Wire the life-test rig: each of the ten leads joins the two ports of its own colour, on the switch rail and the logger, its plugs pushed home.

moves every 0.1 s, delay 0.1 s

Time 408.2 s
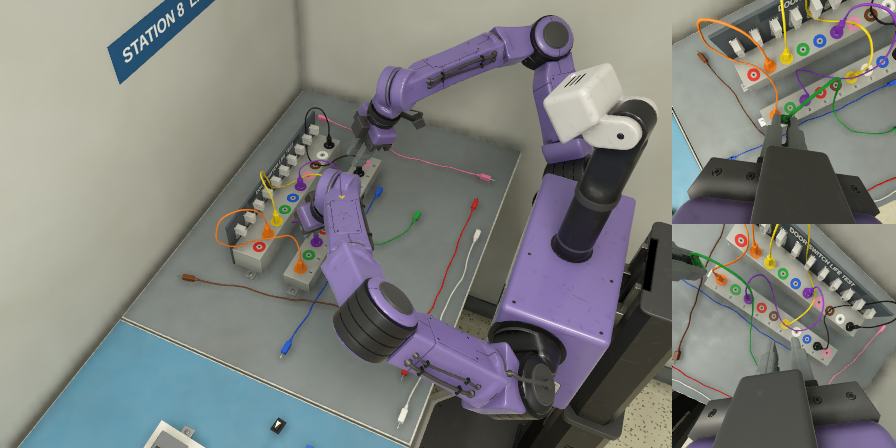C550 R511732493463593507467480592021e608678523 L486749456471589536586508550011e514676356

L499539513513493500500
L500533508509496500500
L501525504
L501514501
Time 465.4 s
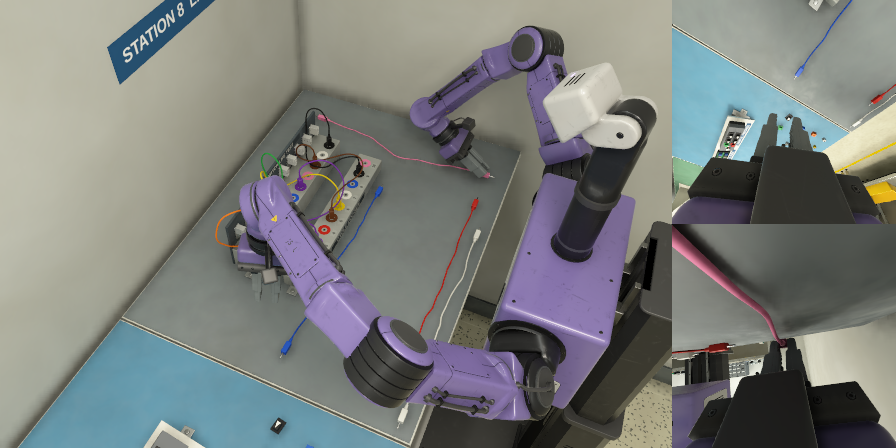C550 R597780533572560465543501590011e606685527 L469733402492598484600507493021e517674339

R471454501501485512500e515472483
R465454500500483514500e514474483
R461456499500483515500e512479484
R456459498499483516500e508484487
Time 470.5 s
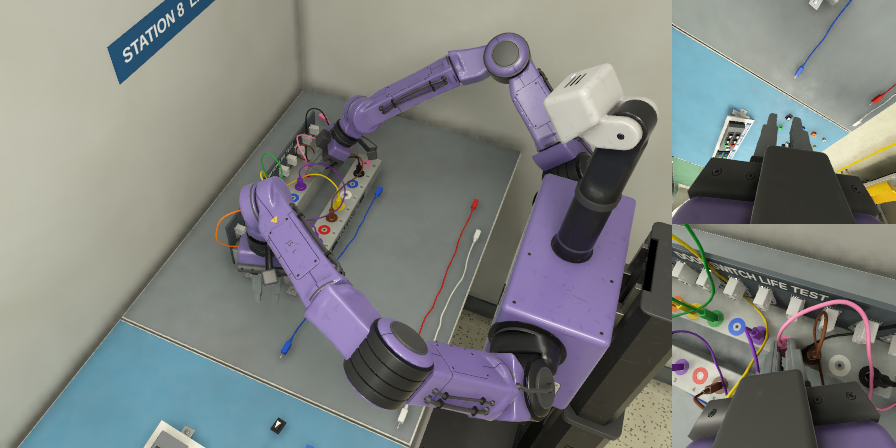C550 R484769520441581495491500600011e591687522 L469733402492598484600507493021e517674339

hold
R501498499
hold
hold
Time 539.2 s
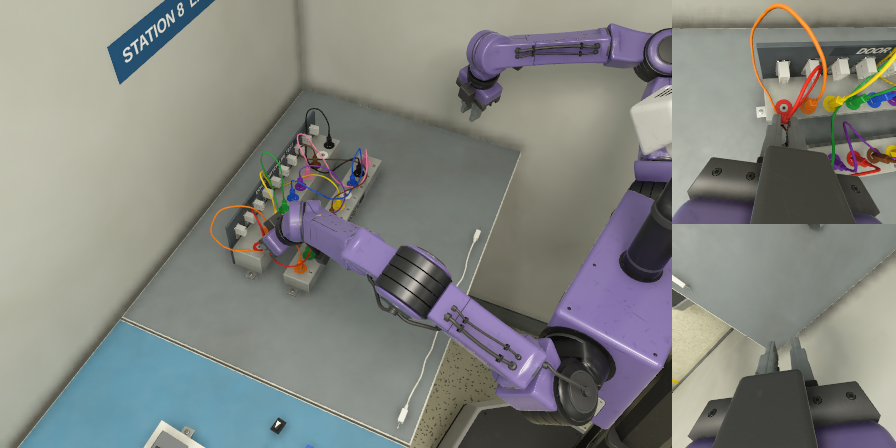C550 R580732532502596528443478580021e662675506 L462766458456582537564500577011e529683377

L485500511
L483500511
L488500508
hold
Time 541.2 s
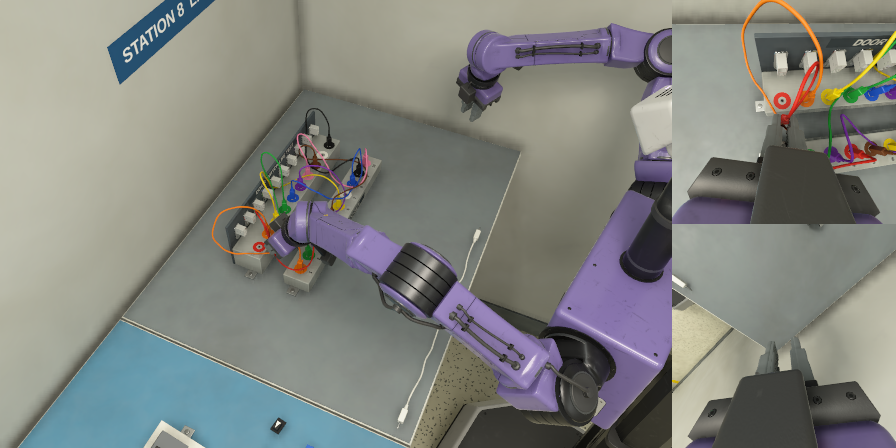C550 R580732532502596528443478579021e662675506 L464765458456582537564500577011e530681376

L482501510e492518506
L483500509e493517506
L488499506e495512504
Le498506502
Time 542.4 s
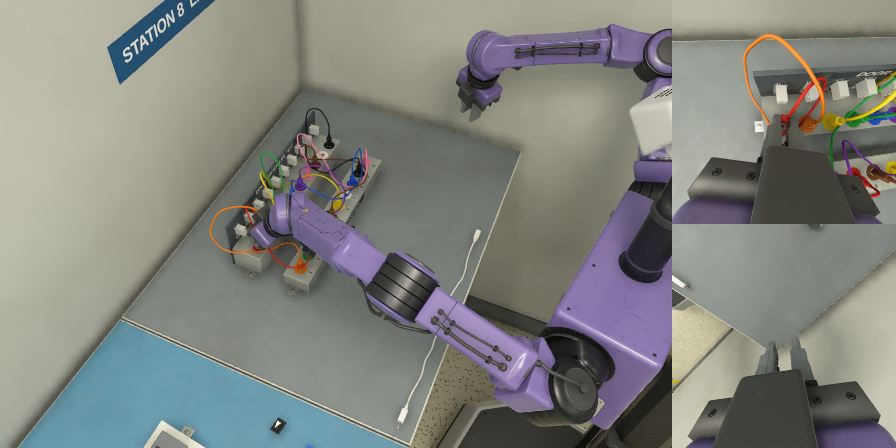C550 R580732532502596528443478580021e662675506 L455766463456582537564500577011e526691379

L503499487
L508499490
L511500494
L512500499
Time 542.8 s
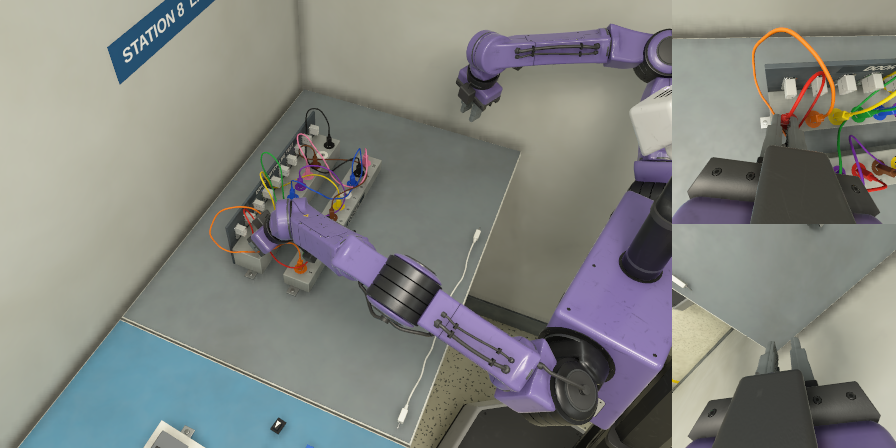C550 R580732532502596528443478580021e662675506 L456765460456582537564500577011e526689377

L512500503
L510500507
L506500510
L501500512
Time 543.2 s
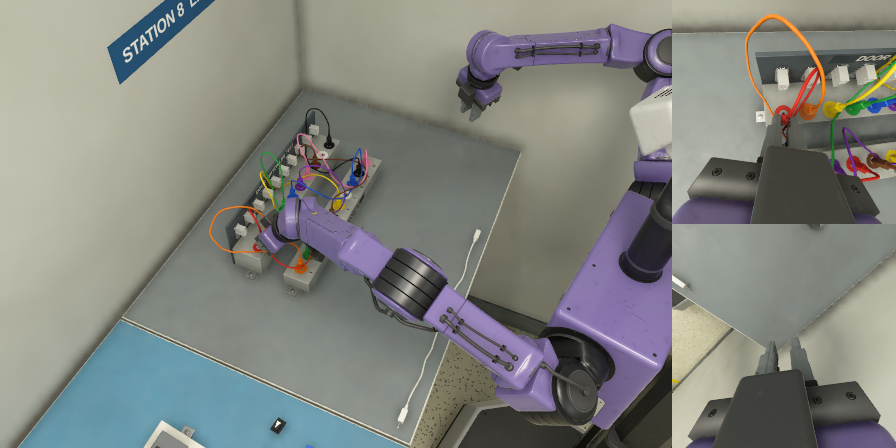C550 R580732532502596528443478580021e662675506 L460765461456582537564500577011e528686377

L497500512
L493500510
L490499506
L488500501
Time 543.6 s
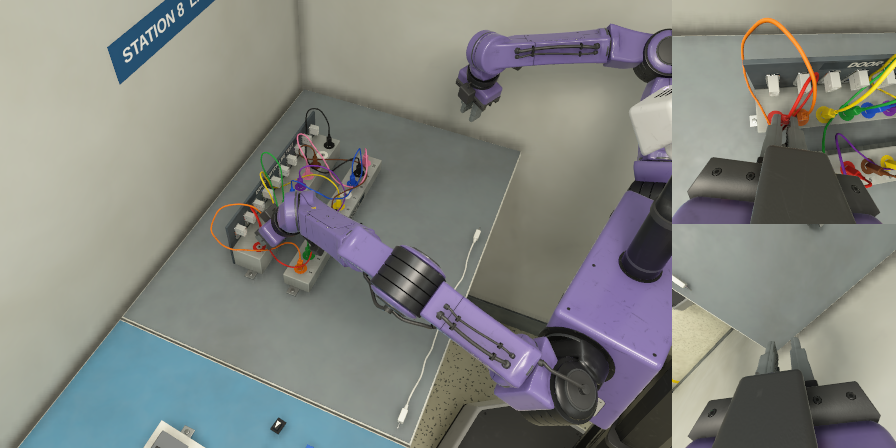C550 R580732532502596528443478580021e662675506 L459765465456582537564500577011e528688380

L488500496
L495500494
L502500493
L506500494
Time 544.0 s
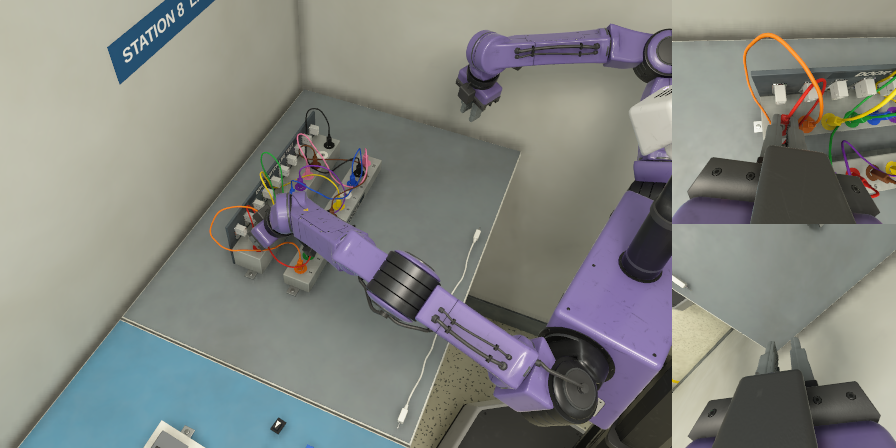C550 R580732532502596528443478580021e662675506 L455766464456582537564500577011e526691380

L506500495
L503502497
L502505499e498501498
L500512500
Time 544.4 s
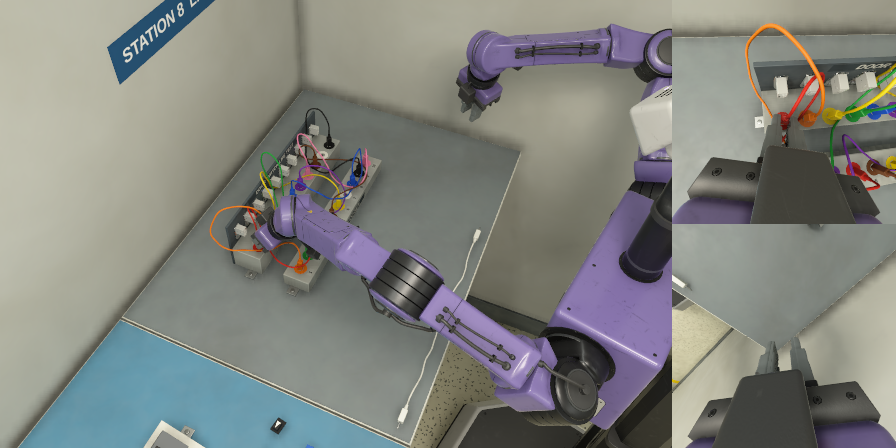C550 R580732532502596528443478580021e662675506 L457766462456582537564500577011e527689379

L500517500
L501521500
L501522500
L500522500
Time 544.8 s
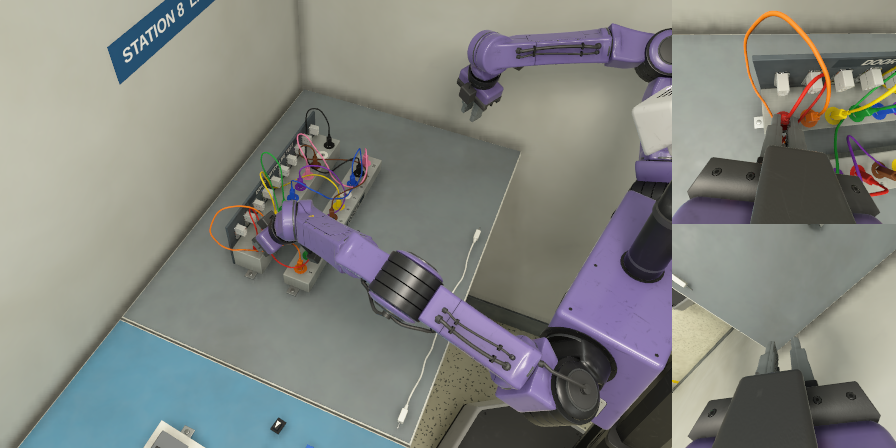C550 R581732532501596528443478579021e662675506 L457768462454580538564500577011e526690379

L500518500
L500512500
L500507500
L500502500
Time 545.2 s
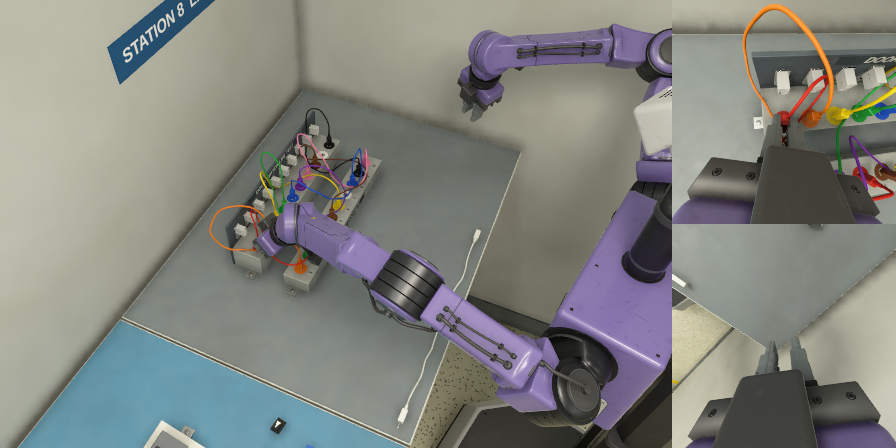C550 R581732532501596528443478579021e662675506 L457769462454580538564500577011e526690380

L501498500
hold
L501498500
hold
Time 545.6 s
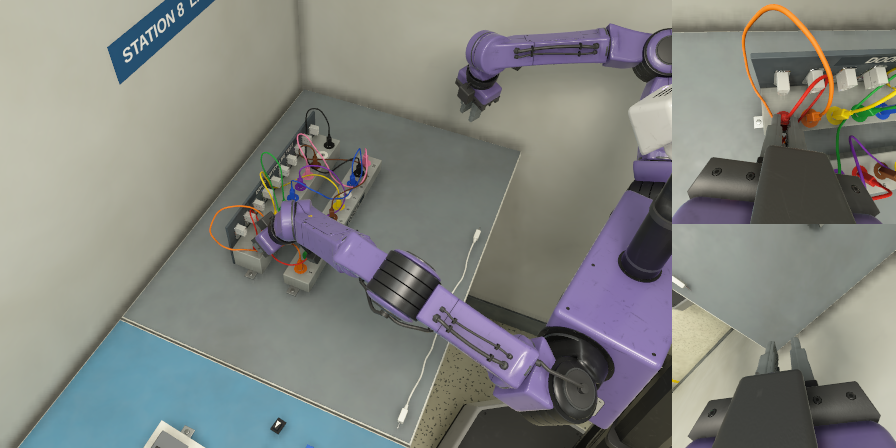C550 R580733532502596527443478580021e662675506 L457769462456582537564500577011e526690380

hold
hold
L501498500500500500510
hold
hold
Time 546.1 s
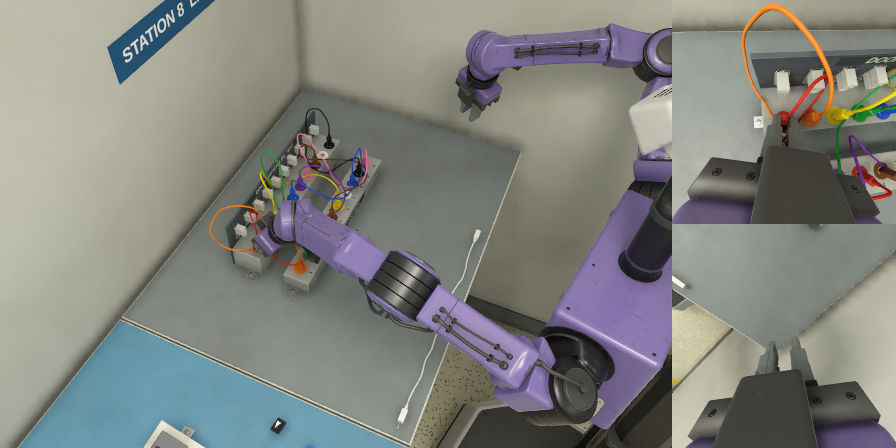C550 R580732532502596528443478580021e662675506 L457769462456582537564500577021e526690380

hold
hold
hold
hold
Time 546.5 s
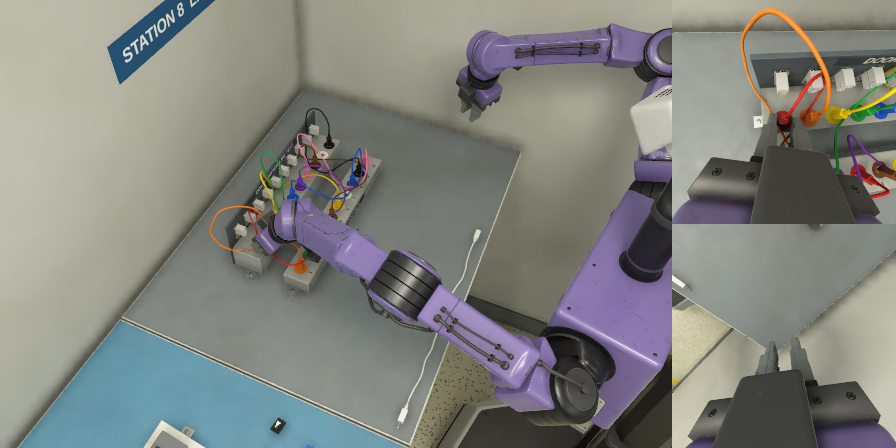C550 R580732532502596528443478580021e662675506 L457769462456582537564500577021e526690380

hold
L502494498
L504488496
L508477493498500500500
L513469489494500499500
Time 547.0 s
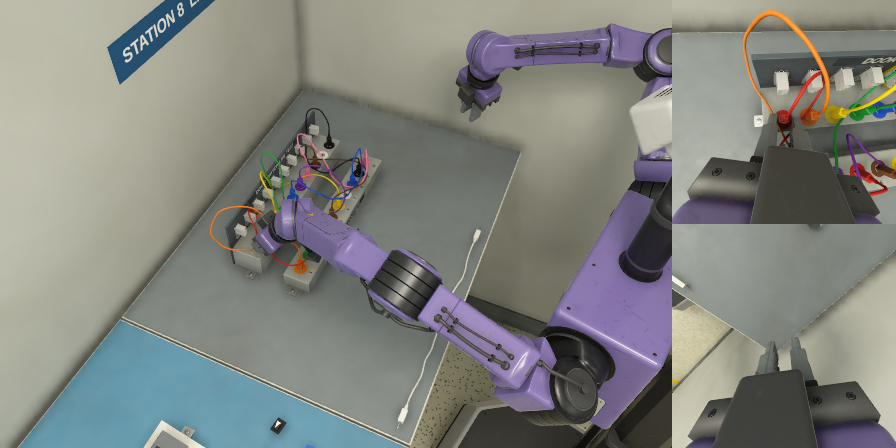C550 R580732532502596528443478580021e662675506 L458767462456582537564500577021e527687378

L519462484489500497500e510477489
L524461480485500495500e512477491
L528463477481500494500e513479494
L530468475479500493500
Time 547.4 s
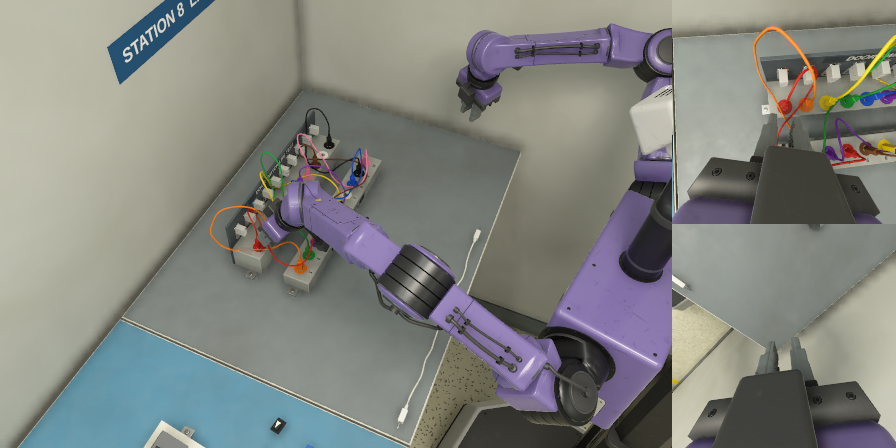C550 R580732532502596528443478580021e662675506 L463756457458586528564506577021e530681375

L533472473477501492500
L534475471477501491500
L536479469477502491500
L538482467478502490500
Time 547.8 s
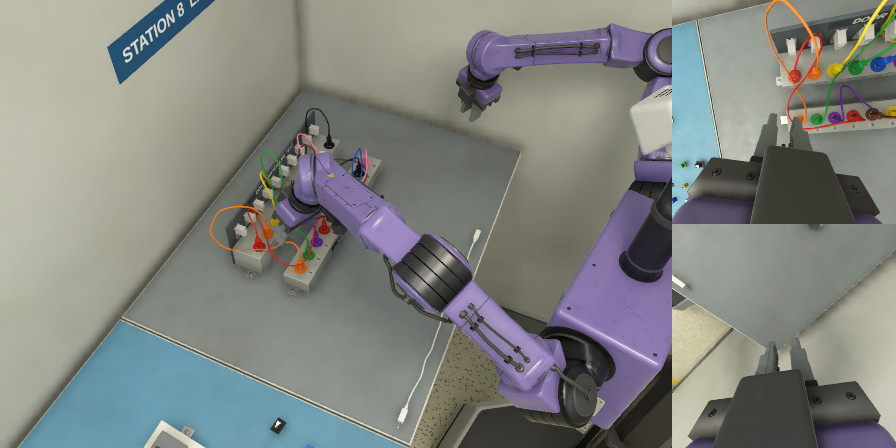C550 R580732532502596528443478580021e662675506 L474746448465594506566519573021e535674375

L539485466478503489500e511489498
L540487465478504488500
L540490463479505488500
L541492462480506488500
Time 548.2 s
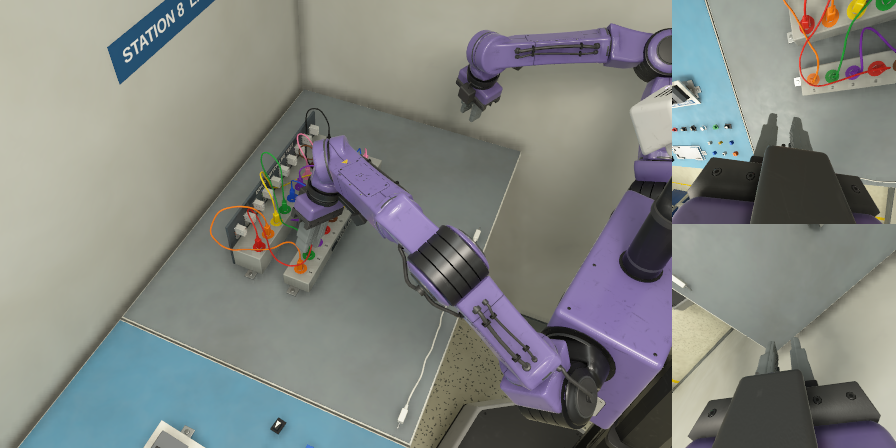C550 R580732532502596528443478580021e662675506 L487740437476596483571529565021e540670374

L542495461480507487500
L542497460481508487500e510489491
L542501459481509487500e508490489
L541503459482511487500e507490487
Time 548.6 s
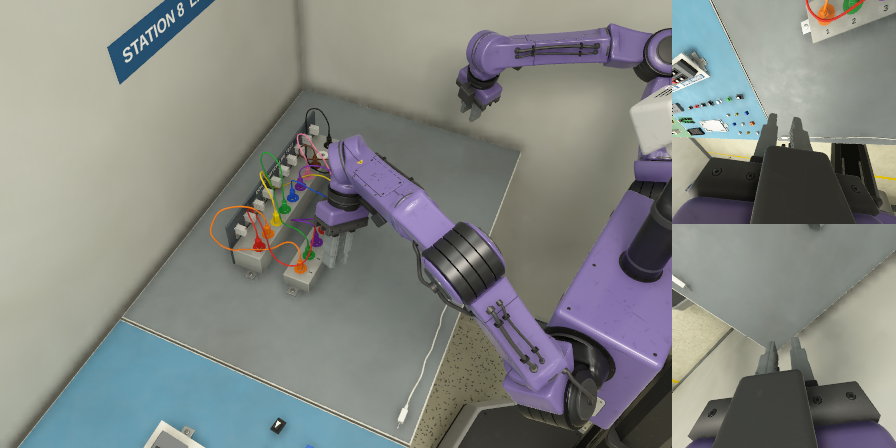C550 R580732532502596528443478580021e662675506 L503738422488591461581531550021e545664370

L541506459483512487500e508491487
L540508459484513487500e507492486
L539511458485515488500e505493485
L537514458486516489500e503495485
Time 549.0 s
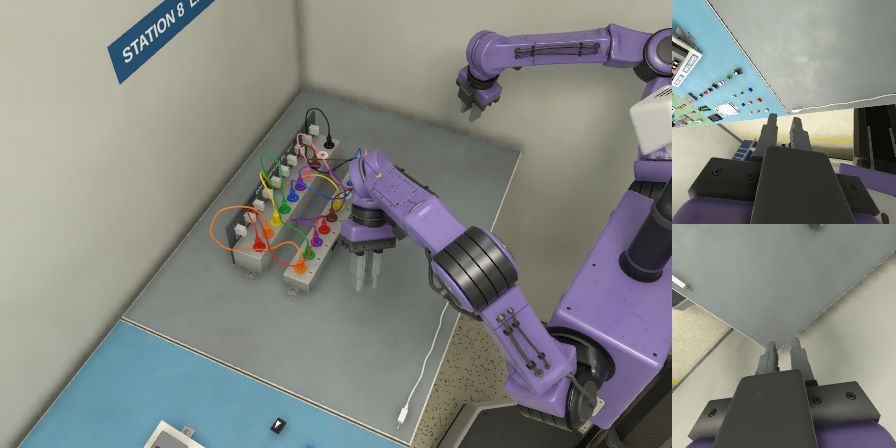C550 R580732532502596527443478580021e662675506 L515739410494584447590528534021e547662367

L534518459486517489500e500497486
L532521460487517490500e498500488
L529524461487518491500e494502491
L526527462488519492500
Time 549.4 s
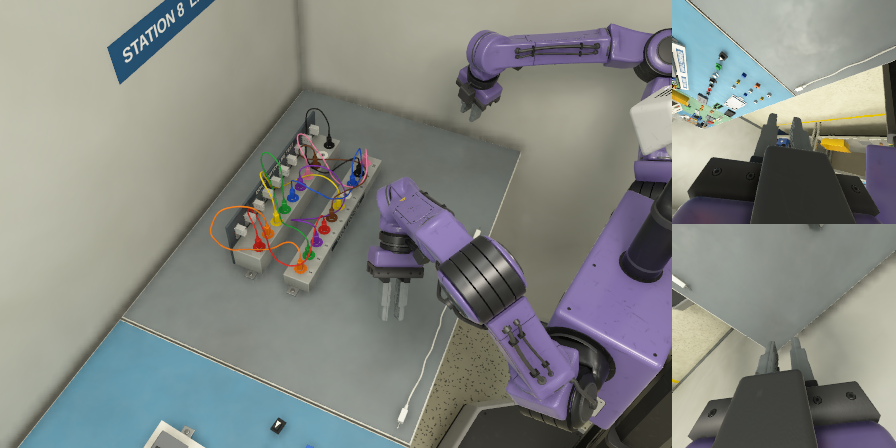C550 R580732532502596528443478580021e662675506 L528746395491575434598519508021e547660361

L522530464489519492500
L517533466489519493500
L512536469489520494500e481516508
L507539471490520495500
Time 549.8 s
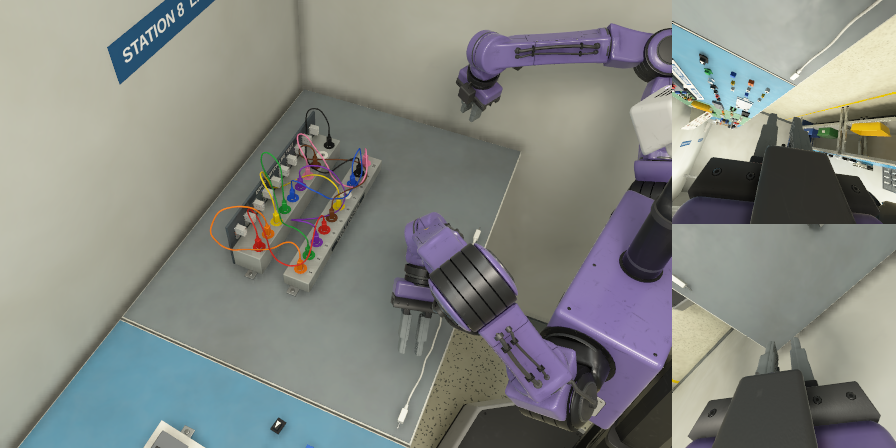C550 R580732532502596528443478580021e662675506 L535755384483567428599511487021e544662360

L503539476491519496500
L500536479492516497500
L498528485494512498500
L498520490496508498500
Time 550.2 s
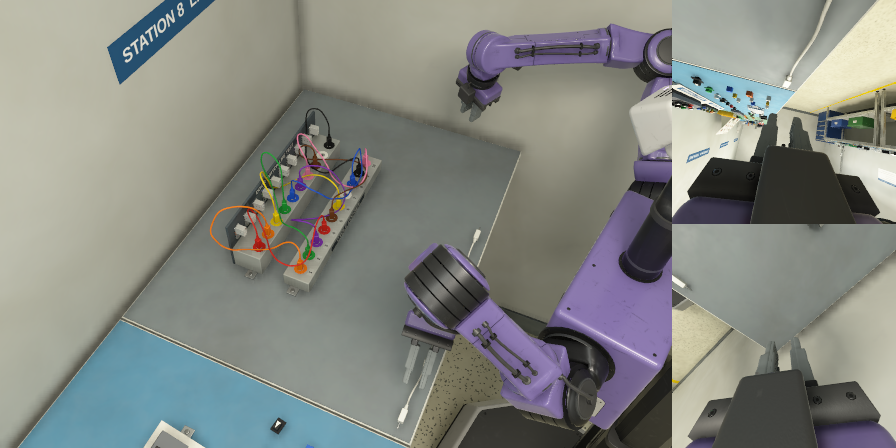C550 R580732532502596528443478580021e662675506 L537769374468559426593502462021e536671368

L499511496498505499500
hold
hold
L500500500
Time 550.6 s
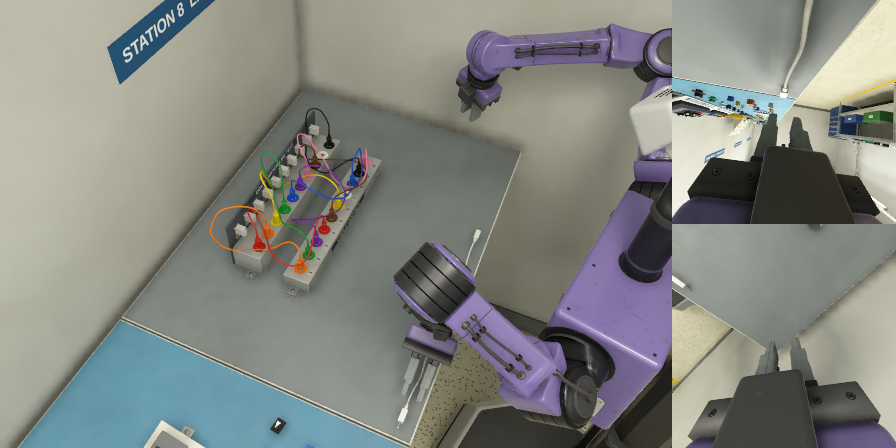C550 R580732532502596528443478580021e662675506 L536773372465557426590500457021e535673370

hold
hold
L498504498e494505498
L496510496
L494518493
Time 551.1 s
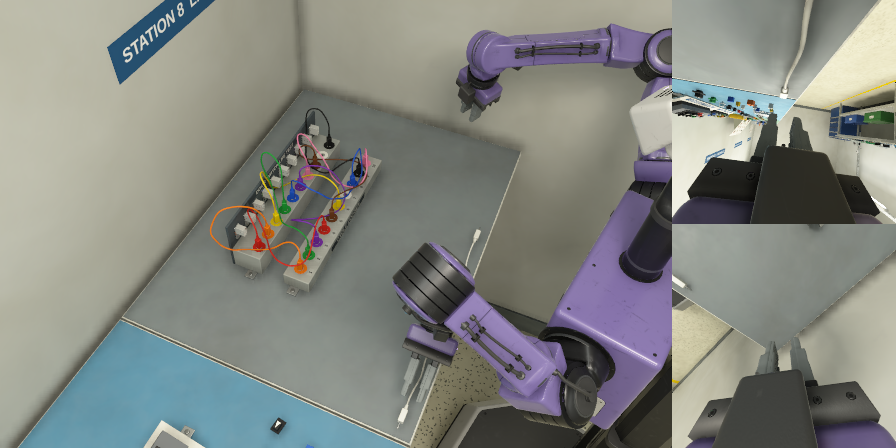C550 R580732532502596528443478580021e662675506 L536774372465558426590500457021e534673369

L493524492
L493525492501500500500
L494521493
L496515495
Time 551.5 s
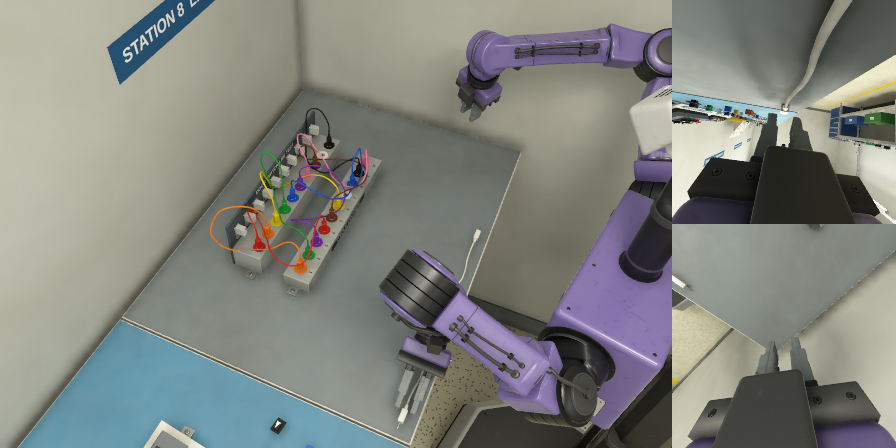C550 R580732532502596528443478580021e662675506 L534782369465558426590500457021e530679371

L497509496
L499505498
hold
hold
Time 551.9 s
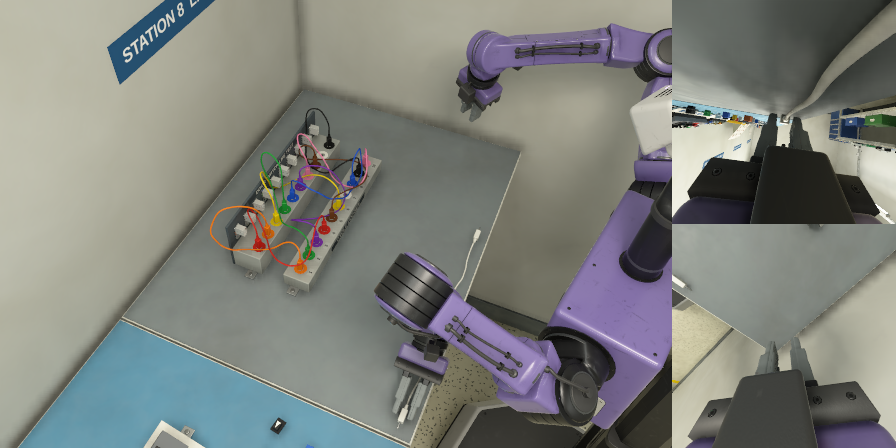C550 R580732532502596528443478580021e662675506 L533785368464558427590500457021e528681372

L500501500500499500479
Le497503497
hold
hold
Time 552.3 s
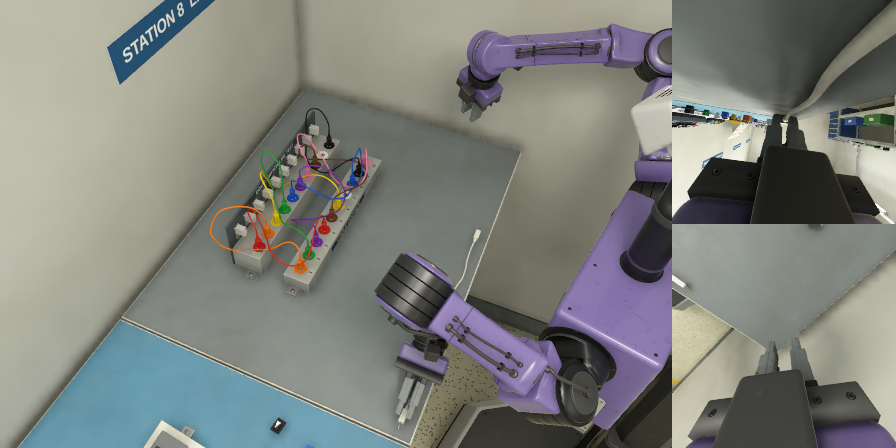C550 R580732532502596528443478580021e662675506 L533785368465558426590500457011e528682372

hold
hold
L499496502501500501500
L500490505502499502500
L501478512505498505500
